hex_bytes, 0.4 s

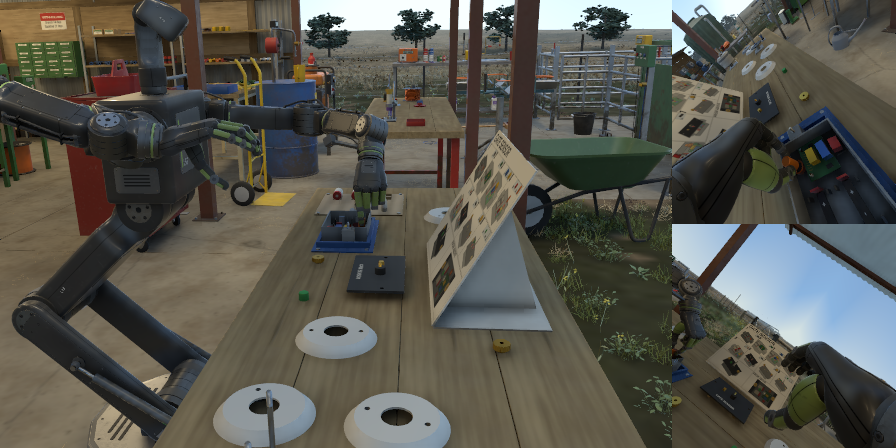R -181 216 1088, 69 72 11, 71 -70 10, 70, tips 15 5 125, 21 89 126, 4 89 125, -12 90 122, -27 91 108. L 50 409 1393, -3 100 -1, 9 2 100, 4, tips 15 -34 124, 16 -59 125, 7 -45 63, -10 -43 56, -22 -42 51. Base. Camera 460, -1 29 96, 100 3 0

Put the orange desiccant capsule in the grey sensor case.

8008008008008008004778008008008008008008008008008008008008008008007F480F87E800800800FFF800800800800800800800800800800800800800800800800800800
